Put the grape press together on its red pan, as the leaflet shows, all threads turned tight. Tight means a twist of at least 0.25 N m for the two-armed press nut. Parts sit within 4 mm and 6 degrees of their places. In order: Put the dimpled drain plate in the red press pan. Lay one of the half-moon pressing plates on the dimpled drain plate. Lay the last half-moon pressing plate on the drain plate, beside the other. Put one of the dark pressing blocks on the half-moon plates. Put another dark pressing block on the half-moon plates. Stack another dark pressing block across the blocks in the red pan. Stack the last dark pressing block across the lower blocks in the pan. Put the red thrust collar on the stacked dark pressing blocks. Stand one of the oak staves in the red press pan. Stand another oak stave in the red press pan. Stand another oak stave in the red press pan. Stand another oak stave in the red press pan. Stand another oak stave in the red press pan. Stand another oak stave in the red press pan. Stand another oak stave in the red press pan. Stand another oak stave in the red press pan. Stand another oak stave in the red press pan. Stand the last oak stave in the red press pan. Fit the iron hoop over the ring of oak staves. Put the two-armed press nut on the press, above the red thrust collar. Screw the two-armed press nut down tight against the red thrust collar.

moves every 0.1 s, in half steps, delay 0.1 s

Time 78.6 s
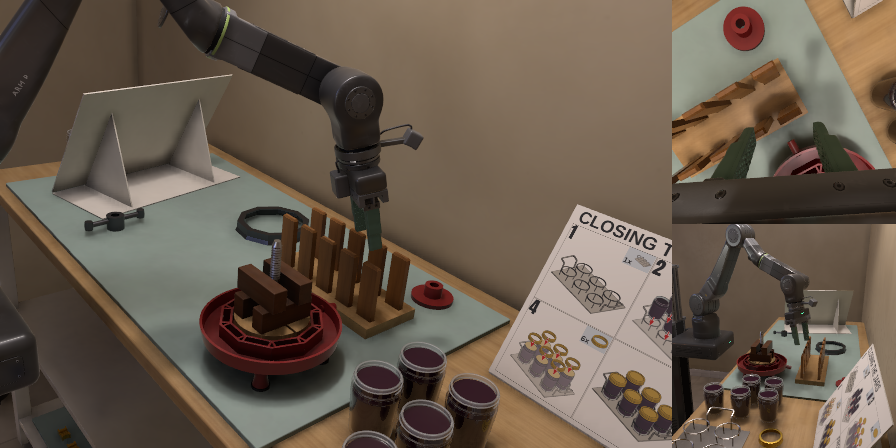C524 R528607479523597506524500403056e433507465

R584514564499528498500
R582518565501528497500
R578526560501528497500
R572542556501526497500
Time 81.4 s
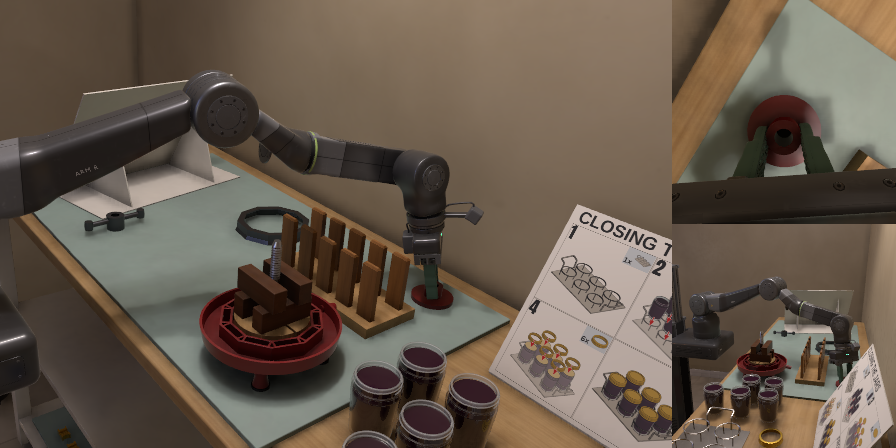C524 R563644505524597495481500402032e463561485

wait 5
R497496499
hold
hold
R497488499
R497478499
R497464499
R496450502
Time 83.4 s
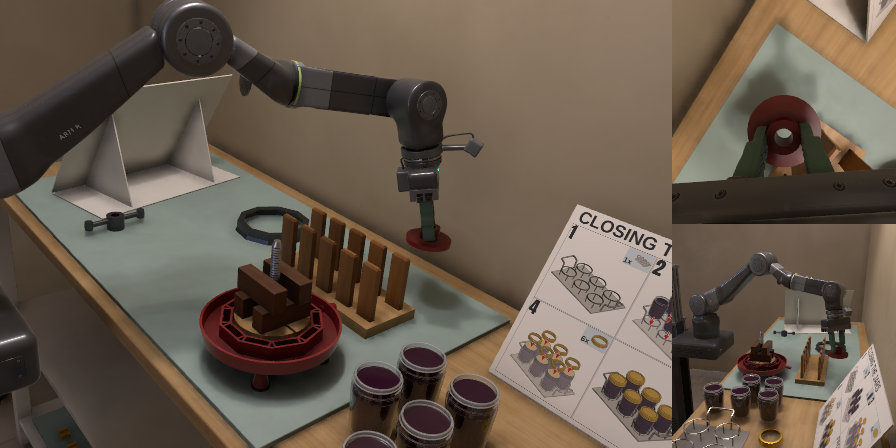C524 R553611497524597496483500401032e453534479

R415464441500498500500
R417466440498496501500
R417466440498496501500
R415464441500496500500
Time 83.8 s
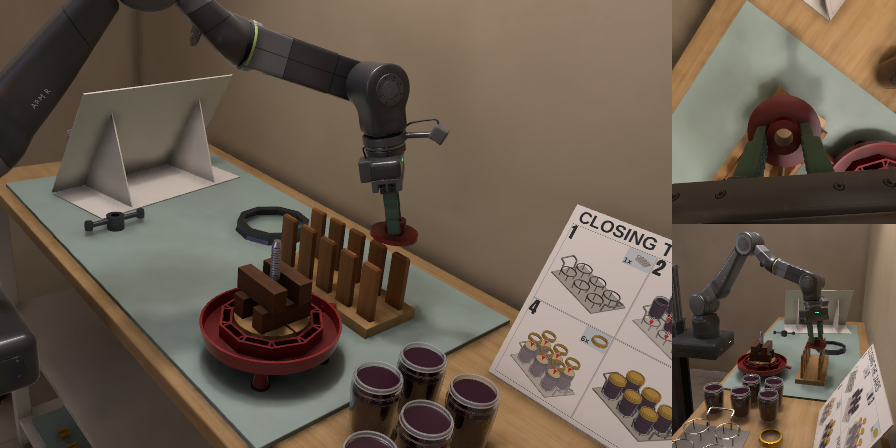C524 R535604484524597497486500401032e439514471

R415464441500496500500
R417464440
R417466440500498500500
R417466440500496500500
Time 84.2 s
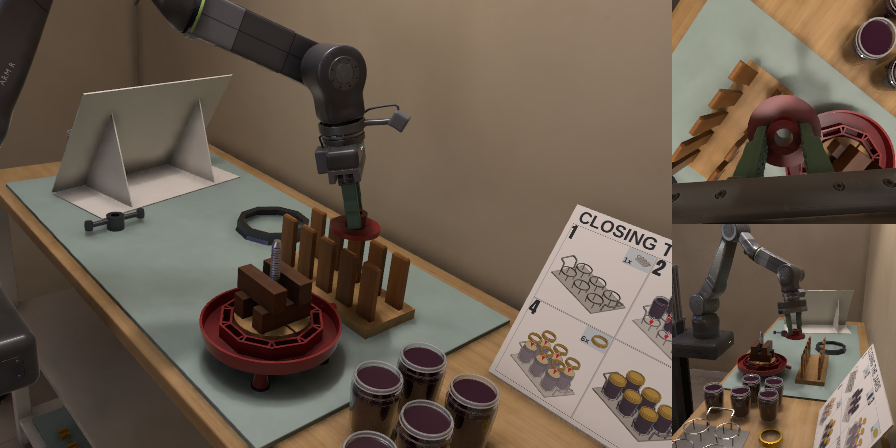C524 R518597472524597497488500401032e424500462

R417466440
R418466442498498501500
R418472442498498501500
R424482446500496500500
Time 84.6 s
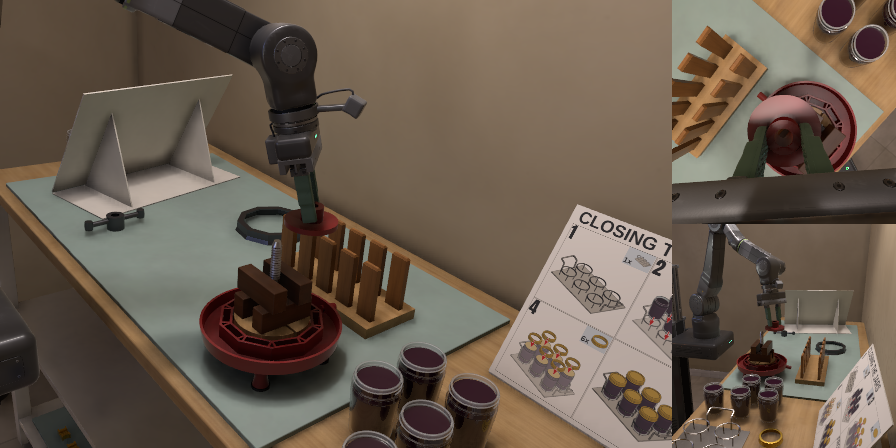C524 R502591460524597498490500400032e407490454

R447504462
R472520480
R491518493
hold
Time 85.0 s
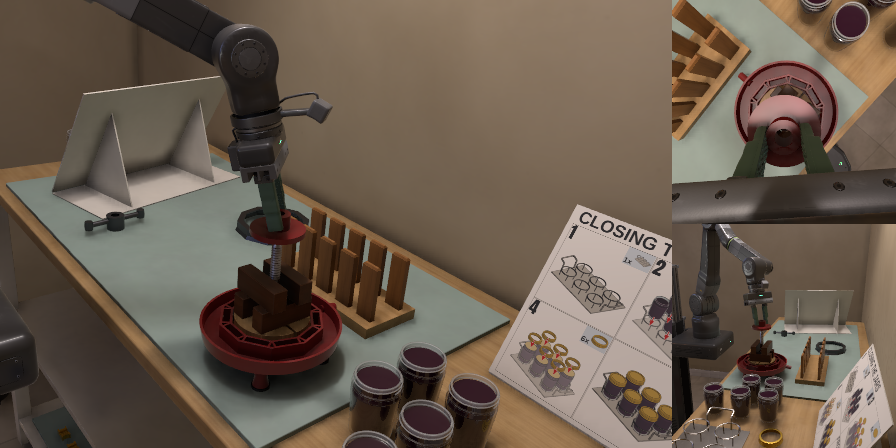C524 R491592452524597498492500400032e398486449

R498496501
hold
R498498501
R498506501
R497516503
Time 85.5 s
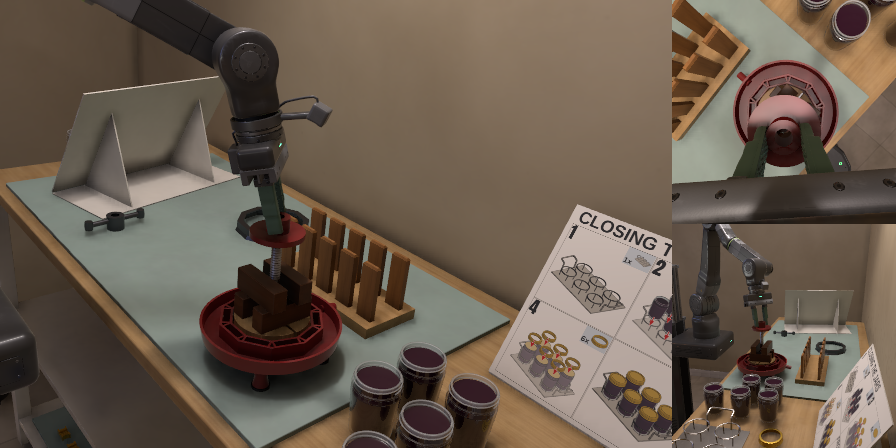C524 R491593452524597498492500400032e399487450

R497522503
R498526501
R497534499
R497540499
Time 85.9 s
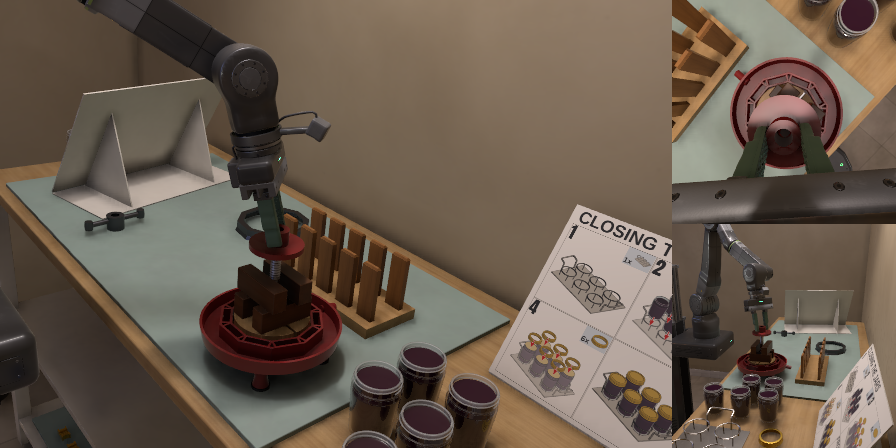C524 R491598452524597498492500400032e401487450

R497538499
R496530500
R496520502
R498516501500500500516
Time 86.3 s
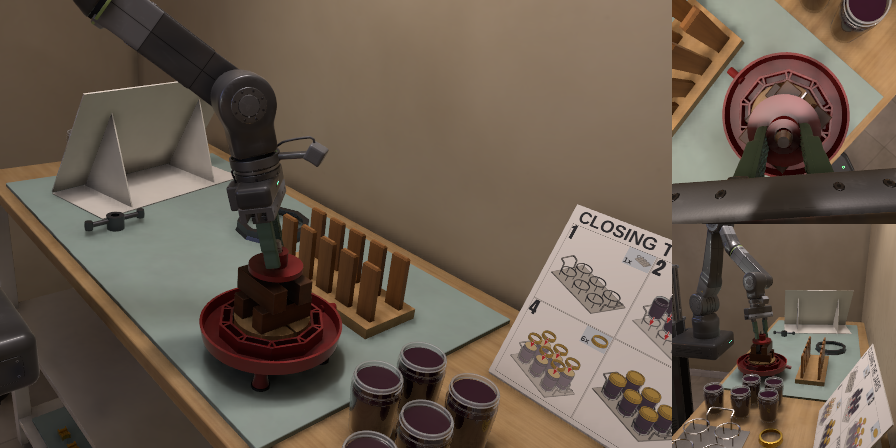C524 R491607452524597498492500400031e407489452

hold
R497500499
hold
hold
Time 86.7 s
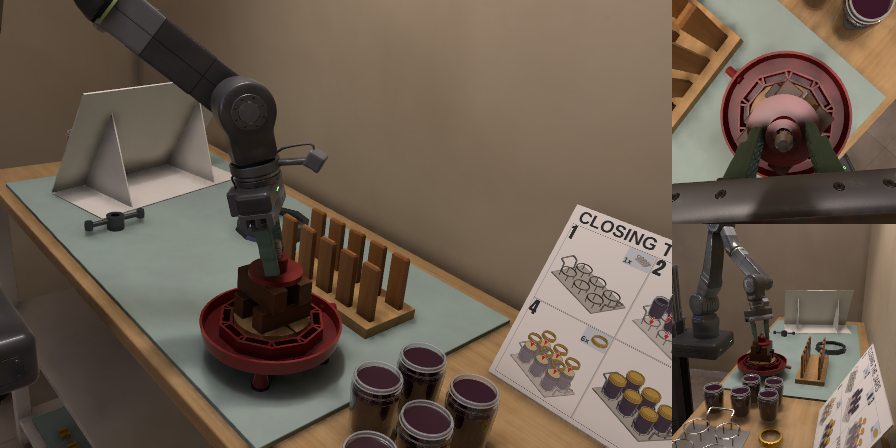C524 R491609452524597498492500400047e408490452

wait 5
R498500501
hold
hold
hold
R498490501
R498478501
R498458501
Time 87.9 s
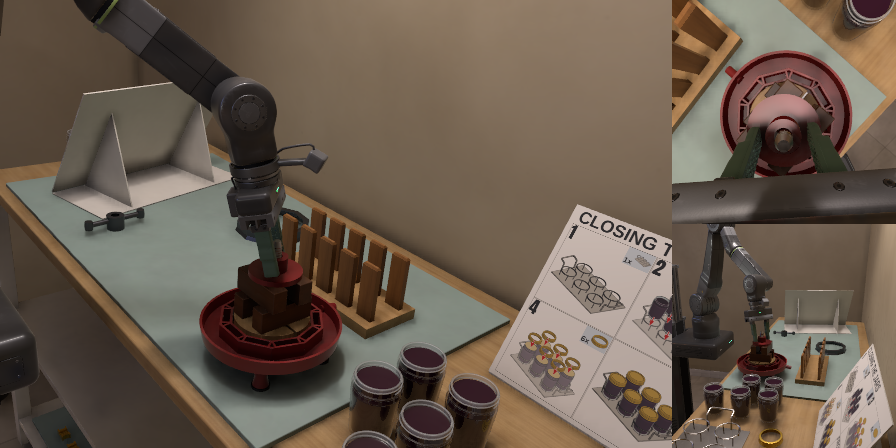C524 R491609452524597498492500400047e408490452

R504442505500502500500
R528440519500512504500
R554452533500524509500
R572480545501538513500
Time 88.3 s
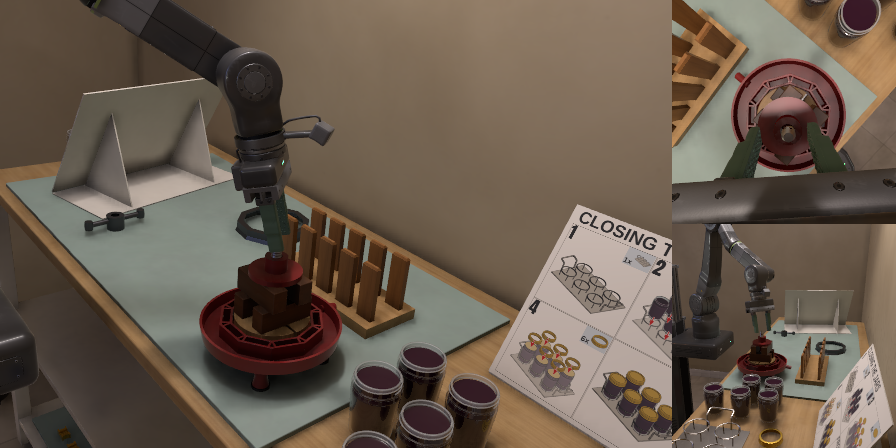C524 R493598454523597497488500401047e404488452

R579502551505550515481
R582514554507556517500
R582516554509558516500
R580518555510556513500
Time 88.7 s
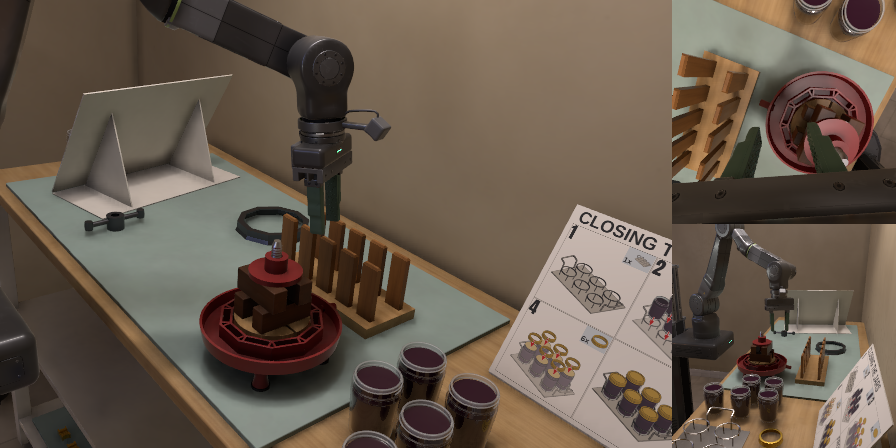C524 R508596463512599494461500408047e422497459

R577524552509552511500
R559546540508536508500
R538566527505520502500
R516562513502508499500
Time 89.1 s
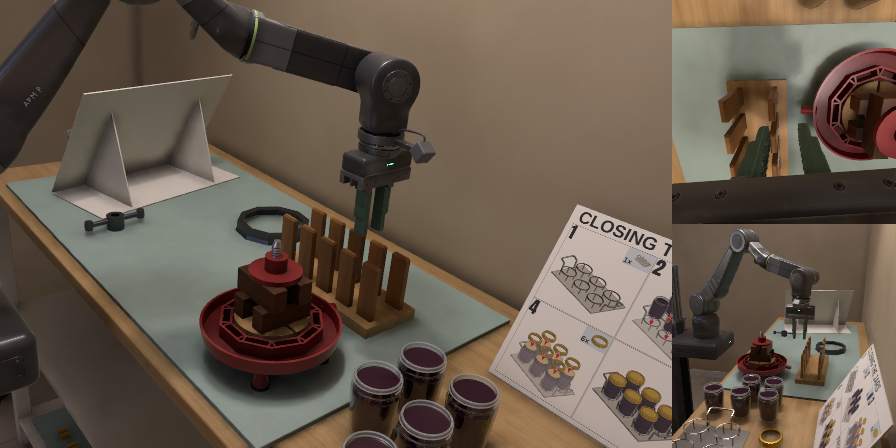C524 R527604475499600499427499432028e440513465

R504544505502502499500
R498522501
hold
hold
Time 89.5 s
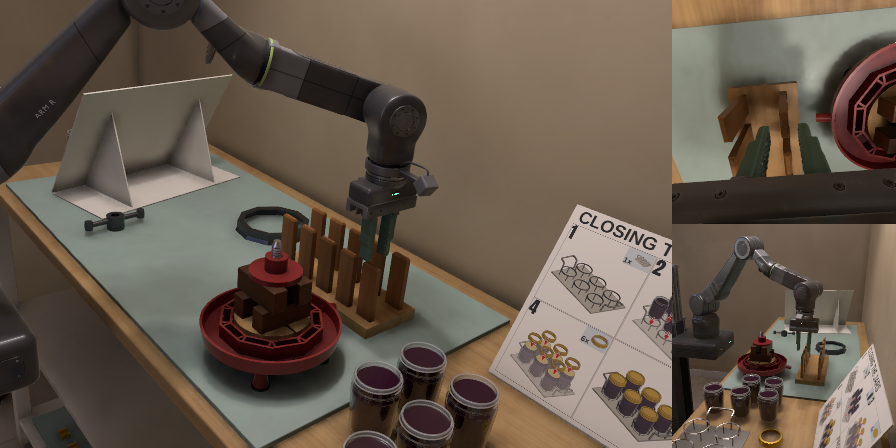C524 R529614476499600500424499435028e445518466

hold
hold
R497512499499500498500
R496526500
R496530500
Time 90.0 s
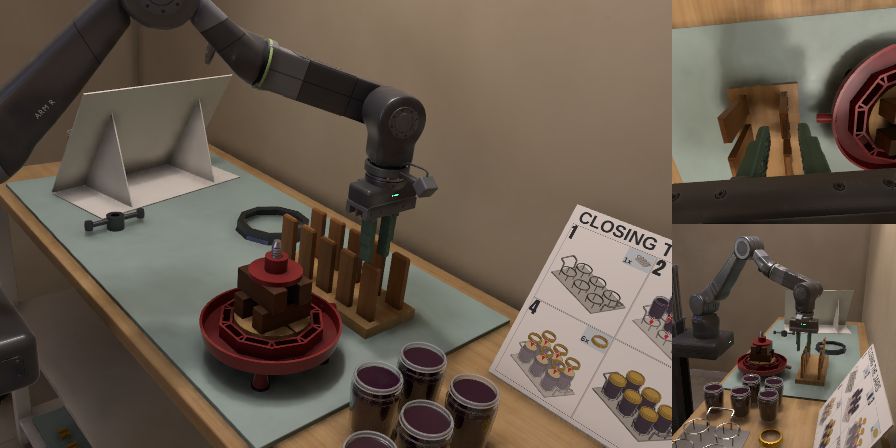C524 R529615476500600500424500435028e445518466

R497526499
R497520499
R497514499
R496506500
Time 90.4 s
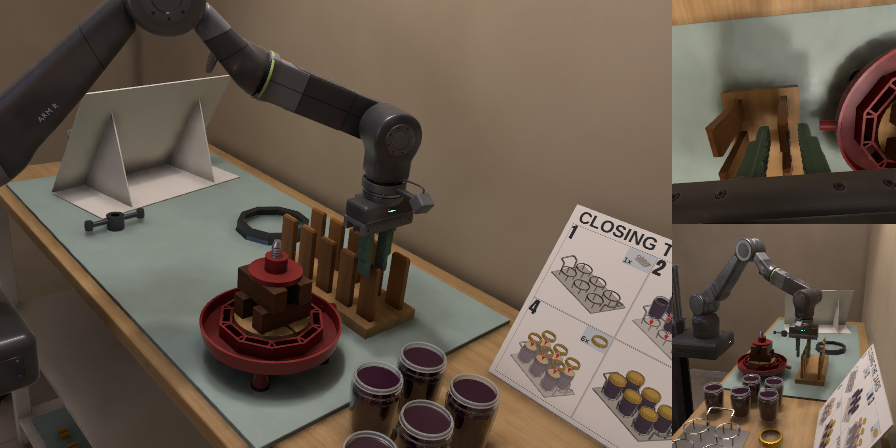C524 R529621476500600500424500435028e447520467

hold
R498498501
R498498501500500500472
hold
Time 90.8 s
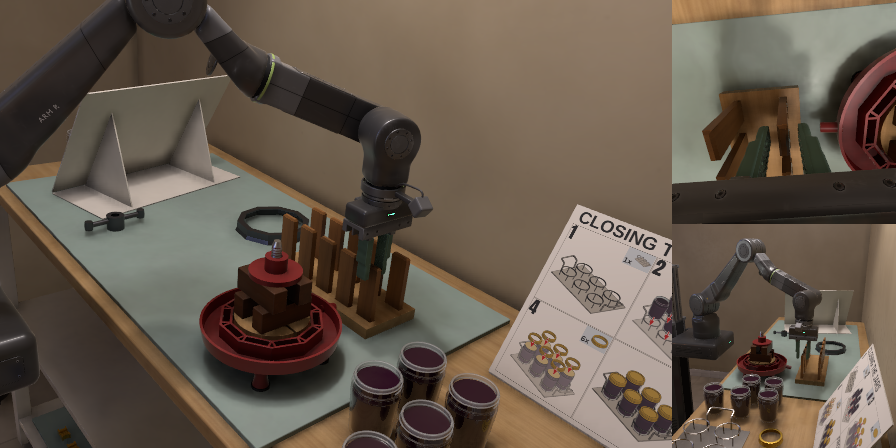C524 R529622476500600500424500435028e447520467

hold
hold
hold
hold
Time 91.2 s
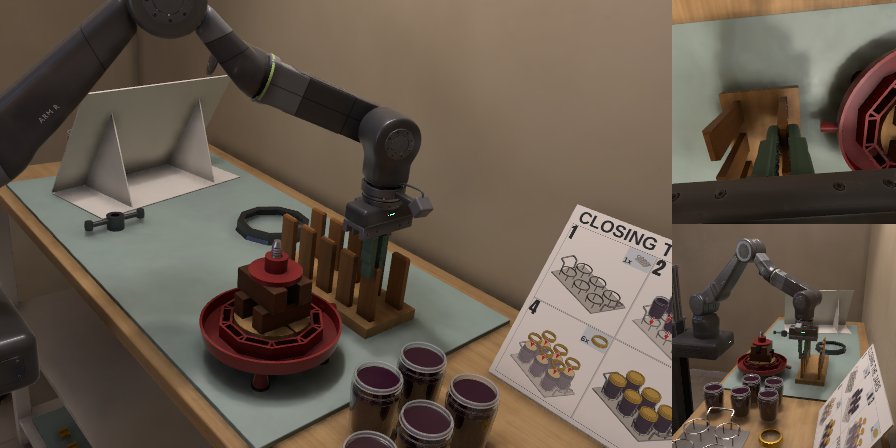C524 R529622476500600500424500435009e447521467

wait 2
R497490499
R497480499
R498468501
R496458502
R496444502
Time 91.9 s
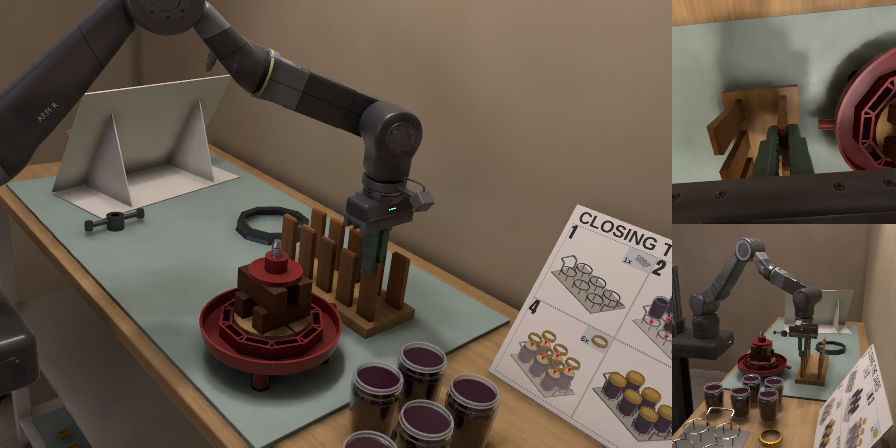C524 R529619476500600500424500435009e446519467

R495440493
R491452458500494500500
R486468421500486500500
R481476401500480500500
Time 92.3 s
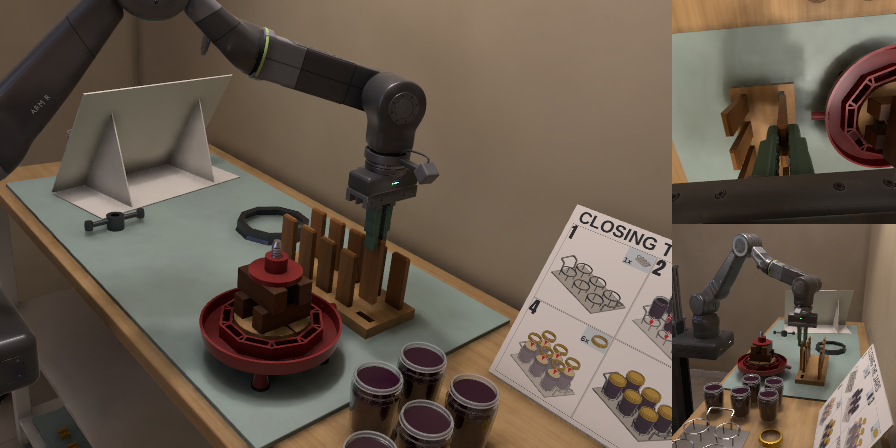C524 R528608473500600500425500433009e442515464

R480478398500478500500
R479476396500476500500
R479476396498474501500
R474476400498474501500
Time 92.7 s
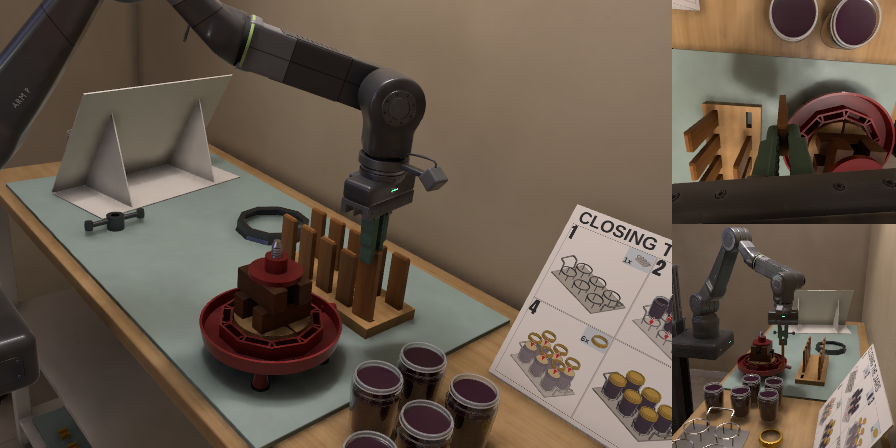C524 R525604454500600500435500424009e439509453

R461478406500474500500
R440478421499474498500
R418480446497474499500
R404486485498474501500
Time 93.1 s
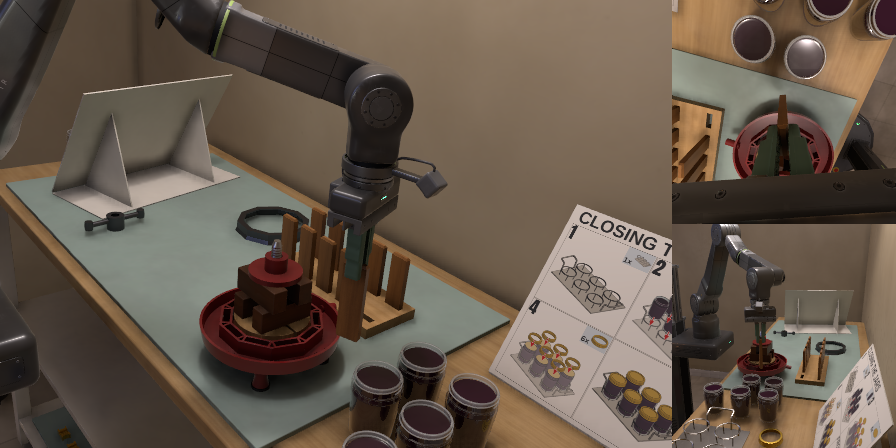C524 R518599433500600500451500413009e432503444

R400494515501476502500
R401506532500478500500
R410516533500480500500
R434526524500486500500
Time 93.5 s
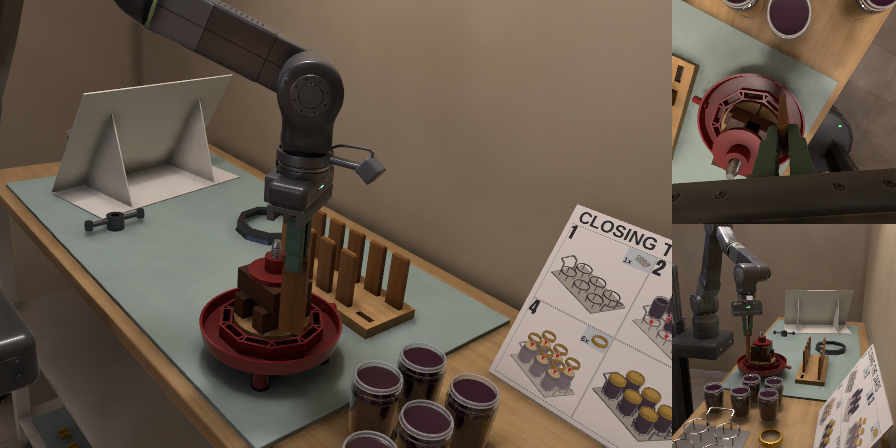C524 R499598431501600500469500405009e416493444

R464530513501494502500
R485520506
hold
hold
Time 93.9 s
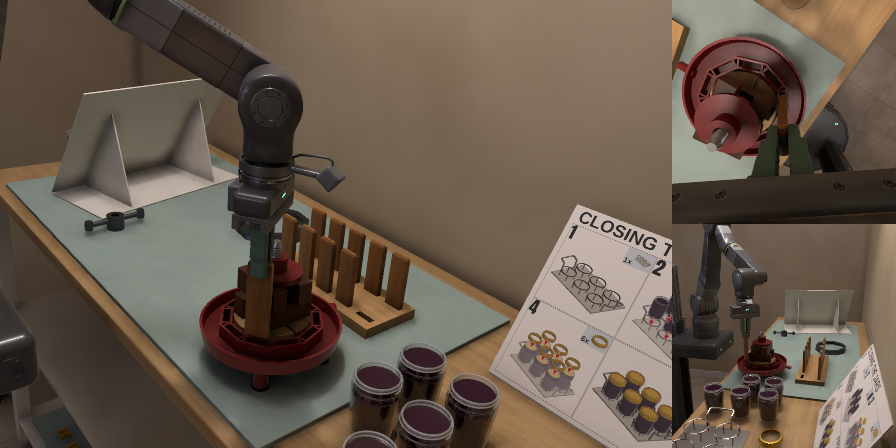C524 R487604435500600500477500403009e412491445

hold
R501508502
R501518502497500499500
R499522503
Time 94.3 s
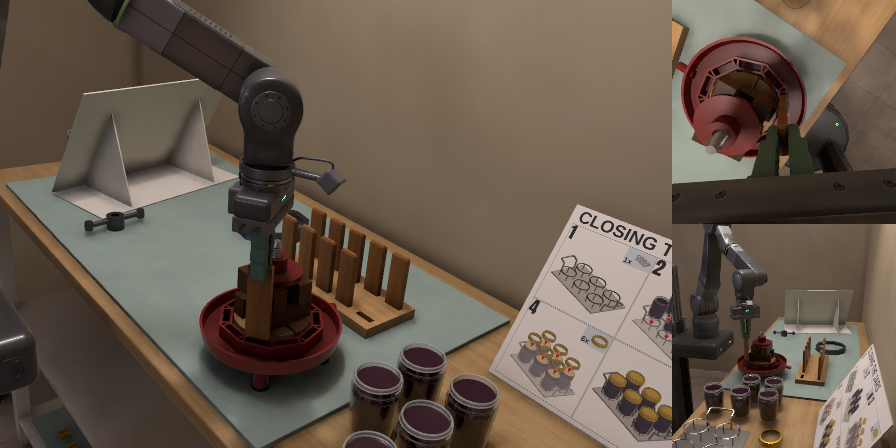C524 R487605435500600500477500403009e412491445

R496522502
R497524499
R497522499502500499513
hold
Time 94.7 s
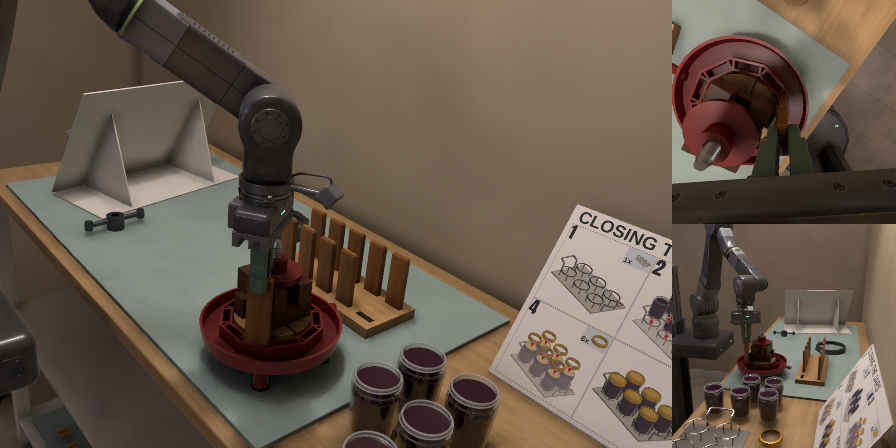C524 R487610436500600499477499403009e415493446

R498502501
hold
hold
hold
R498490501
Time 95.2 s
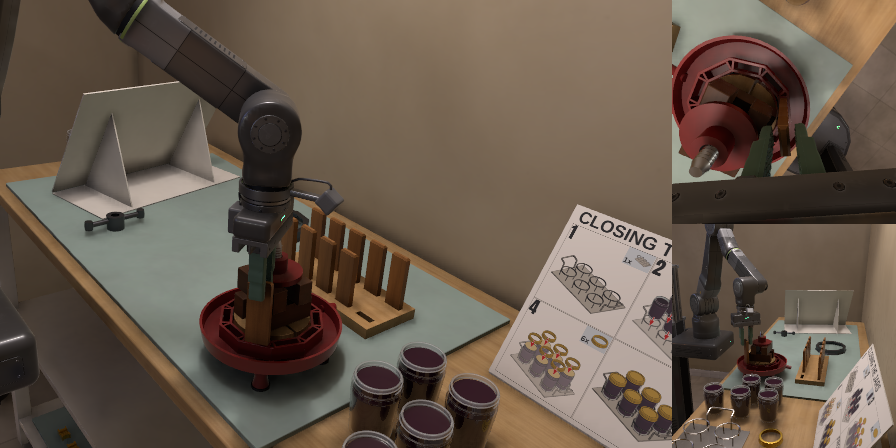C524 R487611436500600500477500403022e416493446

R498478501
R499458503
R501442508
R510428522
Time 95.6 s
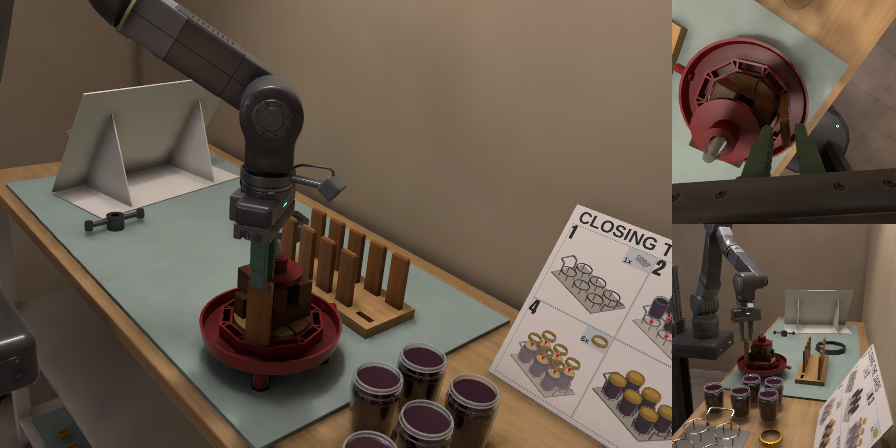C524 R488605436501600500477500403022e414492446

R522426541500504500500
R536452563498514501500
R547486578498524501500
R551514583500528500500
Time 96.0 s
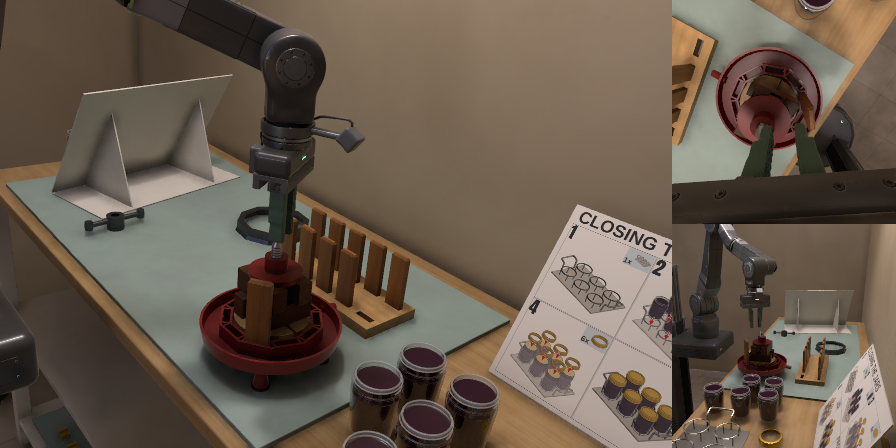C524 R494593446500600499470499405022e410491448

R550526581502532499500
R547532578502534499500
R547534578500534500506
R547534578500534500500
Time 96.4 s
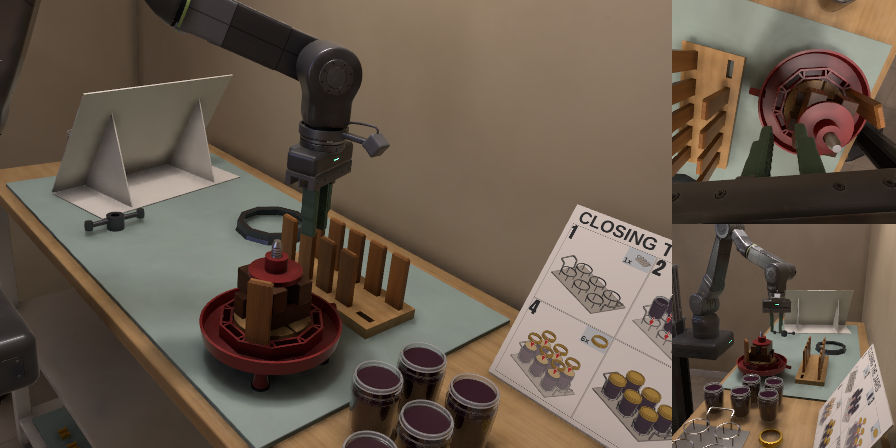C524 R505599463500600499448499415022e421497456

R547534578502532499500
R545536579502530499500
R543542573502528499500
R533558556501520497500
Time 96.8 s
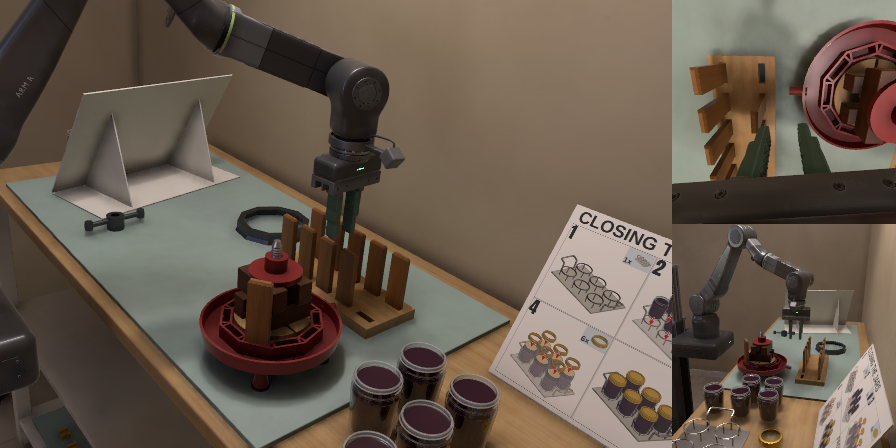C524 R516607480499600499429499429028e432506465

R520570537501510497500
R507562517
R500544504
R497520499500500500500
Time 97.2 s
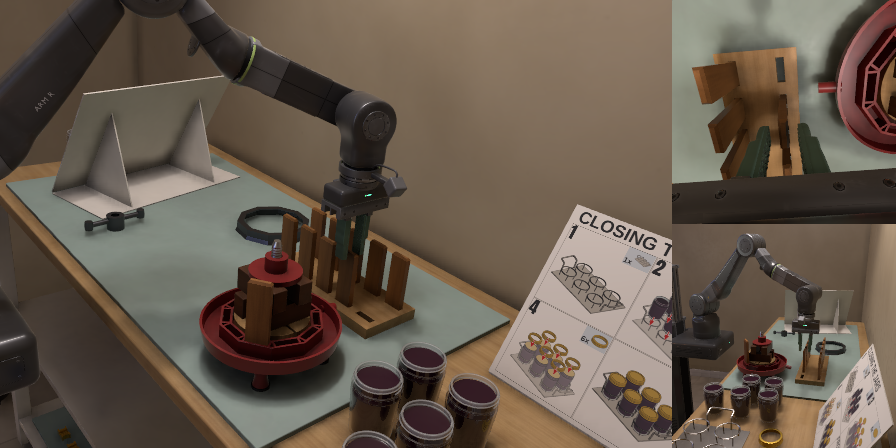C524 R520620487500600500425499434028e440515472

R497506499
hold
hold
R498498501500500500472
hold
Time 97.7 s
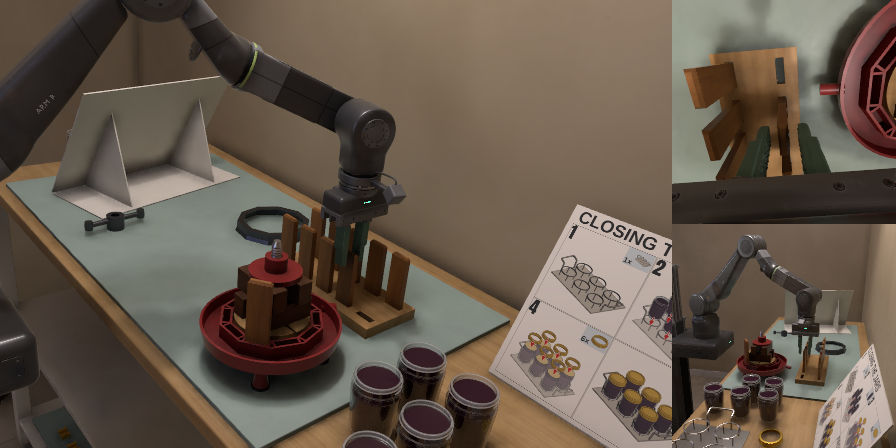C524 R520622487499600499425499434028e442517472

hold
hold
hold
hold
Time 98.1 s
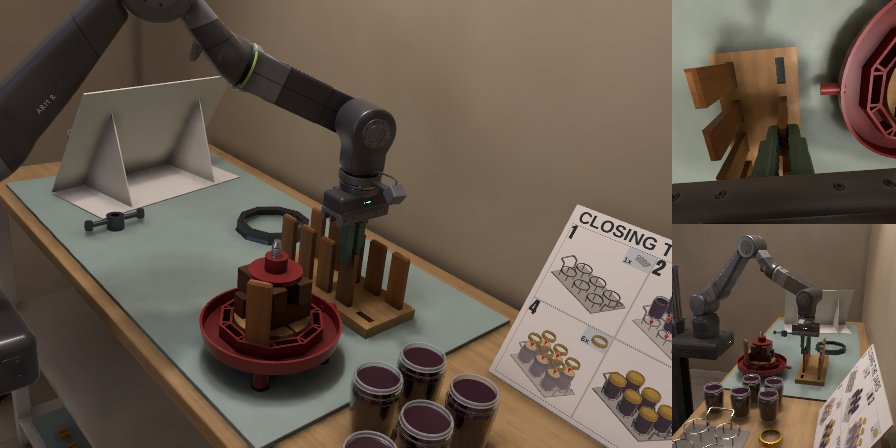C524 R520622487499600499424499434009e442517472

R497496499
R497490499
R497480499
R498468501
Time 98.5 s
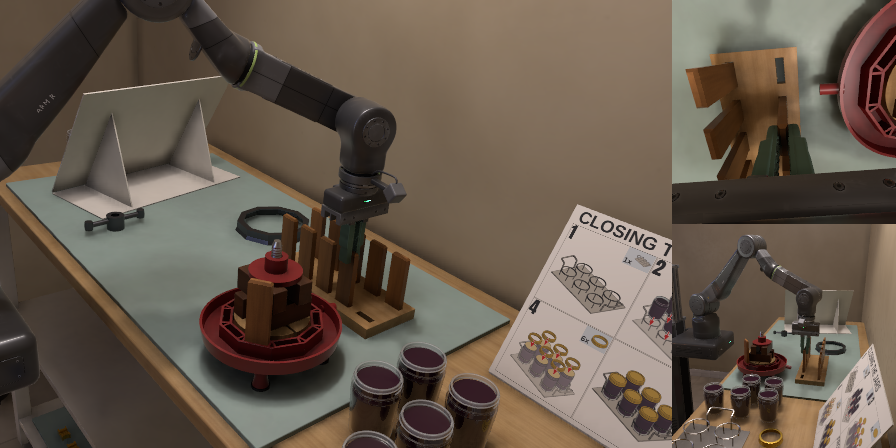C524 R520621487499600499425499434009e441516472

R498458501
R496446502
R496438495500498500500
R495436469500484500500
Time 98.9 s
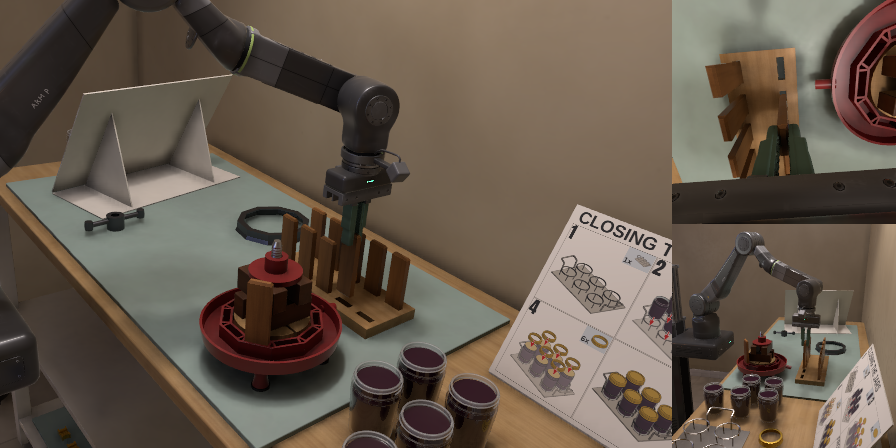C524 R520612487499600499425499434009e439513471

R497442438500468500500
R496456415502456499500
R495472404500448500500
R493484398500442500500
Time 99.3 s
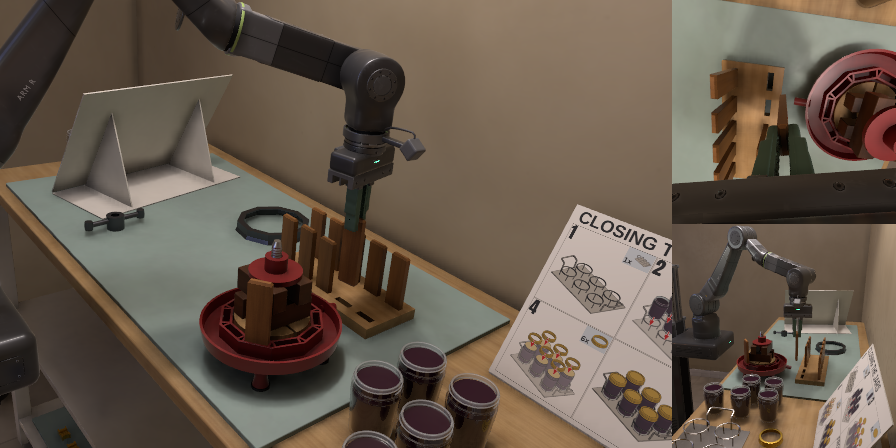C524 R520601473500600500444500417009e435508464

R492486397500438500500
R486486397500436500500
R475486402499436498500
R456490412499438498500
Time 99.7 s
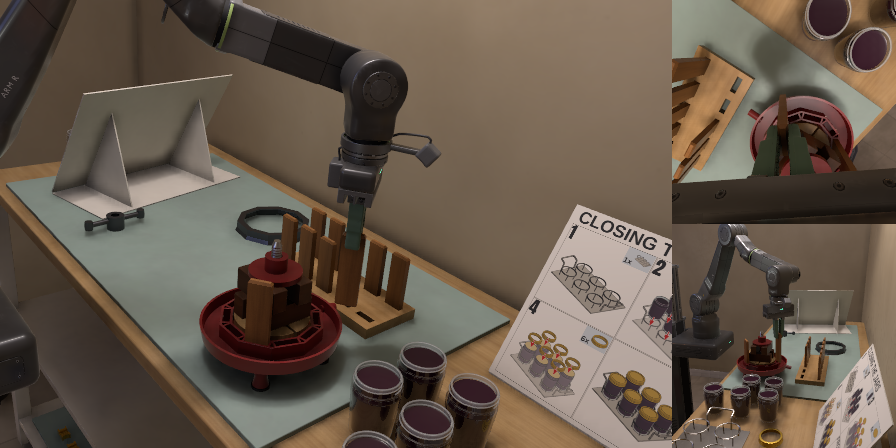C524 R518599453500600501481500402009e433504454

R436492427500442500500
R420502452498446501500
R415514474498454501500
R437526490498470501500
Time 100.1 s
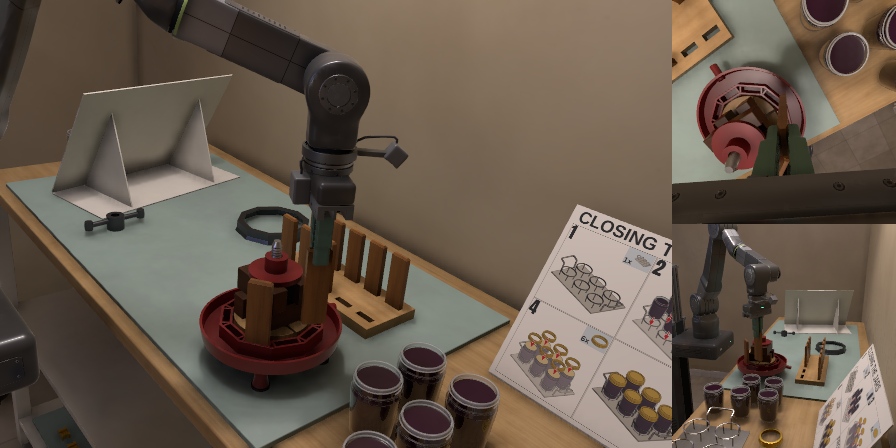C524 R506598438500600501524501403009e423497447

R468530496500484500500
R489522500
R496506500500498500500
hold
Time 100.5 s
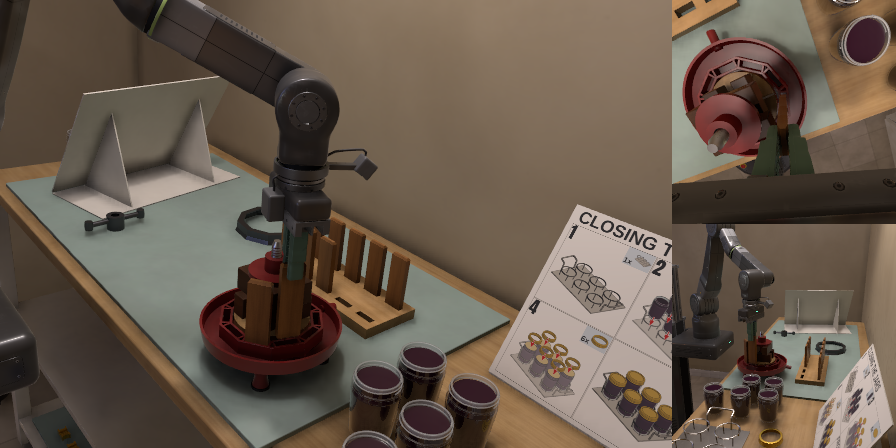C524 R497604436500600500538500408009e420495446

hold
R498508501
R498518501
R498524501
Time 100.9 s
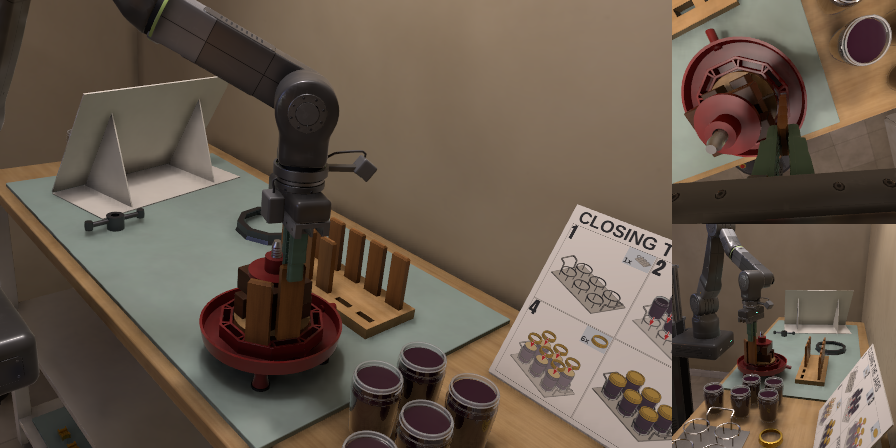C524 R497604436500600500539500408009e420495446

R498524501
R496524502
R496520502500500500513
R496512502
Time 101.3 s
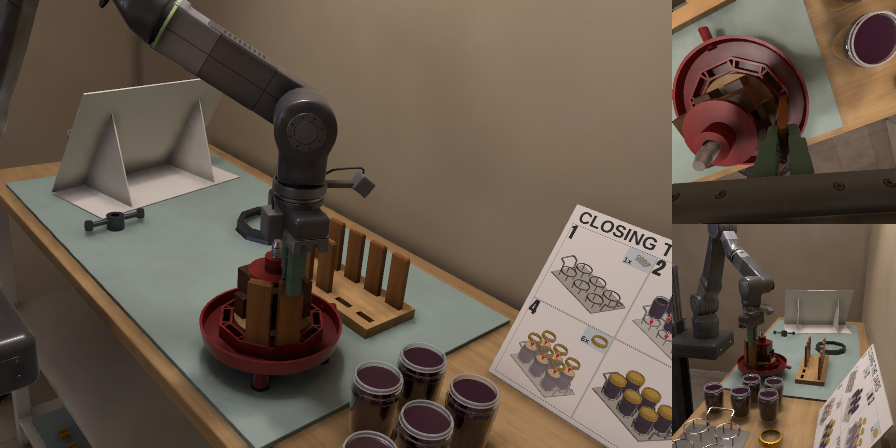C524 R497610436500600500539500408009e423497446

hold
hold
hold
hold
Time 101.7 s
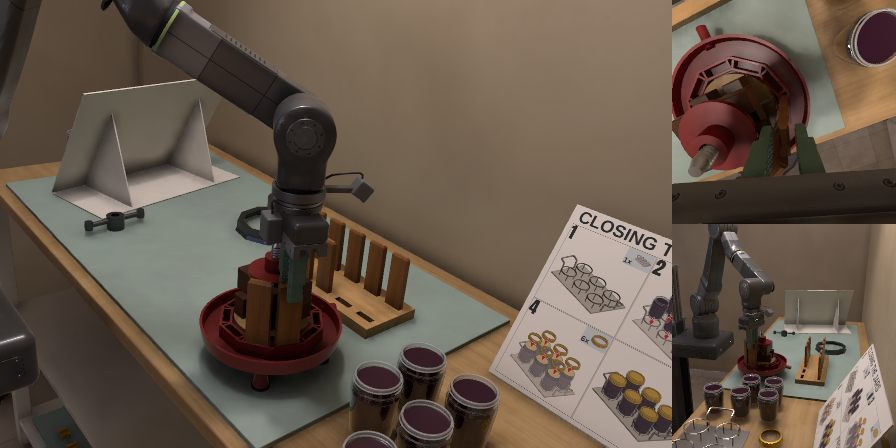C524 R497612436500600500539500408022e424497447

hold
hold
hold
R497488499
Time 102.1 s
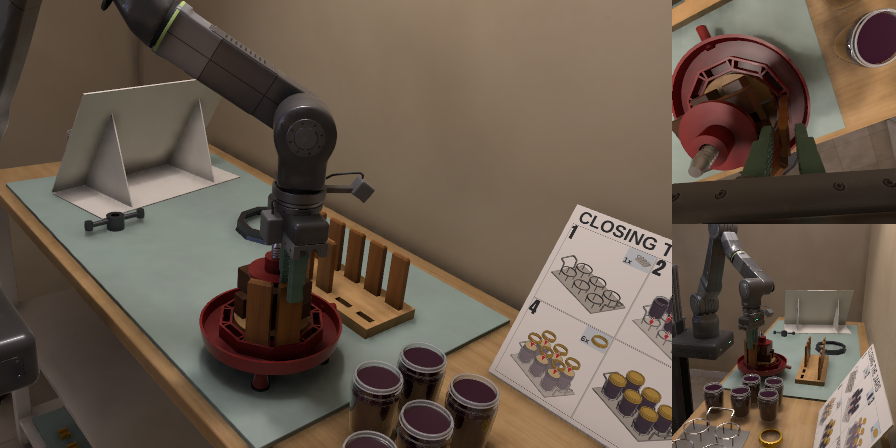C524 R497611436500600500539500408022e424497446

R498476501
R497458503500494500500
R498440510500482500506
R504426529500462500500
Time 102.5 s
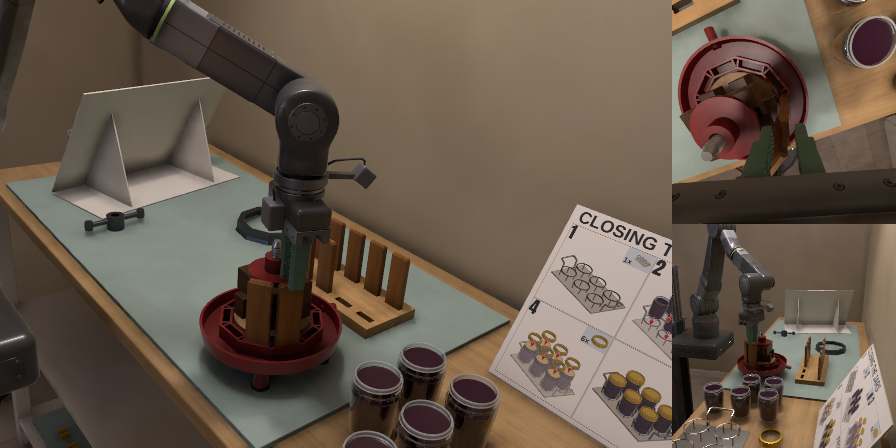C524 R497605437500600500542500409022e421496446

R509426551500444500500
R515454574500432500500
R517486591500426500500
R519514594500422500500
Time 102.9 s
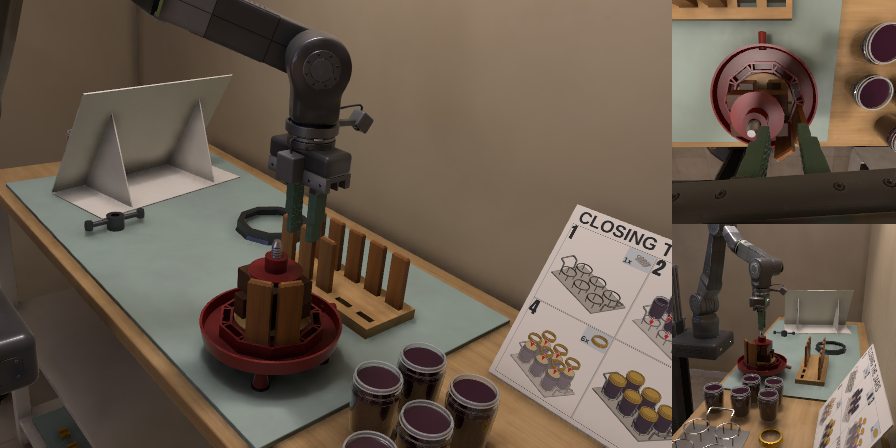C524 R500593449500600500576500435028e417494450

R517526591502422499500
R517530589502422499500
R516530587502424499500
R517532589500424500500
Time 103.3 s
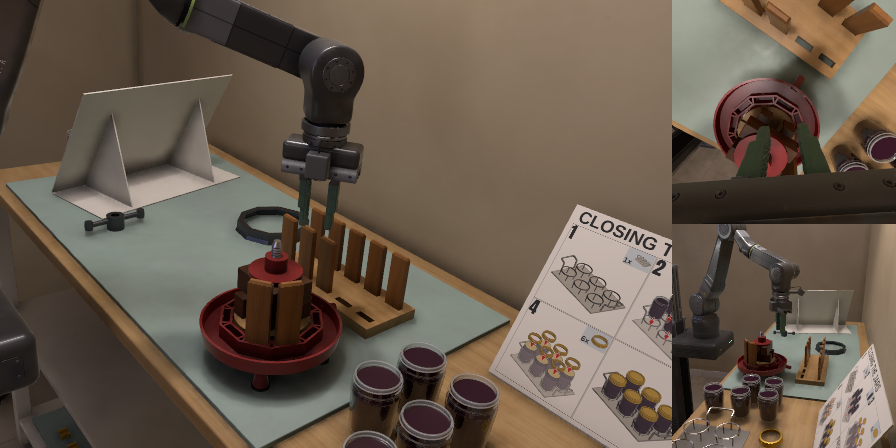C524 R504598466500600500598500481028e422498458

R517534591500424500500
R518536592501424497500
R517540589502428499500
R510556570502442499500
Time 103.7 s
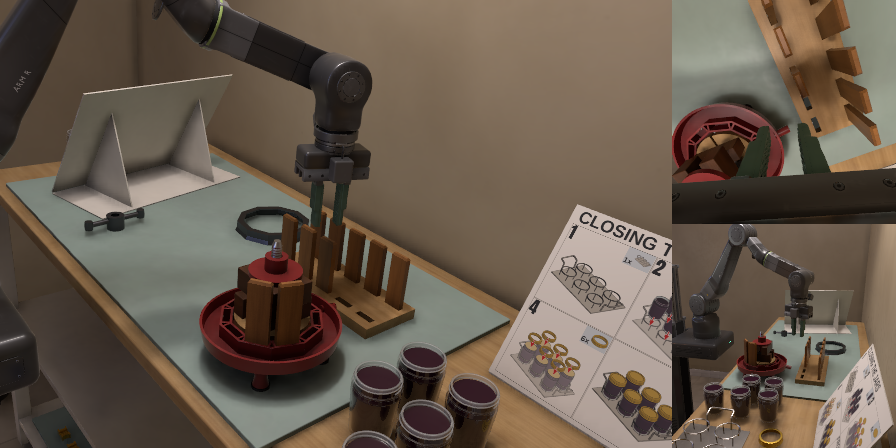C524 R509607488500600500590500543028e428504468

R507572547502458499500
R503564523502476499500
R500546504
R497522497
